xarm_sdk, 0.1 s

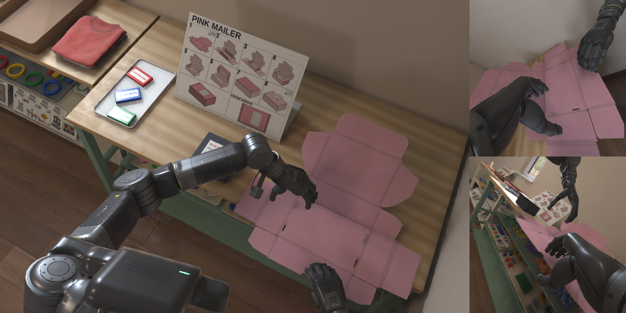R 393 -175 745, 40 36 -84, 63 56 54, 52, tips 15 13 124, 21 81 125, 4 81 125, -12 81 122, -27 83 110. L 536 -30 857, -1 -3 -100, -28 96 -3, 83, tips 15 2 125, 21 -96 125, 4 -96 125, -12 -97 122, -27 -97 106. Base. Camera -14 -135 1924, 48 25 -84, 47 -88 1
right.set_servo_cartesian([393.2, -174.5, 745.5, 147.6, 0.0, 131.9])
right.set_gripper_position(461)
right.move_thumb(15.1, 13.4, 124.1)
right.move_index(20.9, 80.6, 125.4)
right.move_middle(4.0, 80.5, 125.4)
right.move_ring(-12.4, 81.3, 121.7)
right.move_little(-27.4, 83.2, 109.6)
left.set_servo_cartesian([536.4, -29.6, 857.0, -178.3, -0.8, -163.9])
left.set_gripper_position(739)
left.move_thumb(15.3, 2.3, 124.6)
left.move_index(20.9, -96.1, 125.2)
left.move_middle(4.2, -96.2, 125.1)
left.move_ring(-12.5, -96.9, 121.8)
left.move_little(-27.5, -97.0, 106.0)
base.move(0.0, 0.0, 0.0)

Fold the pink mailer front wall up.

right.set_gripper_position(462)
right.move_thumb(15.2, 13.4, 124.0)
right.move_index(20.9, 80.2, 126.1)
right.move_middle(4.0, 80.1, 125.8)
right.move_ring(-12.4, 80.6, 121.7)
right.move_little(-27.3, 83.3, 109.5)
left.set_servo_cartesian([547.7, -62.8, 836.2, -178.5, 5.0, -171.4])
left.set_gripper_position(740)
left.move_thumb(15.3, 2.0, 124.6)
left.move_index(20.9, -96.1, 125.7)
left.move_middle(4.2, -96.3, 125.1)
left.move_ring(-12.5, -96.7, 121.8)
left.move_little(-27.3, -97.3, 106.6)
base.move(0.1, 0.0, 0.0)
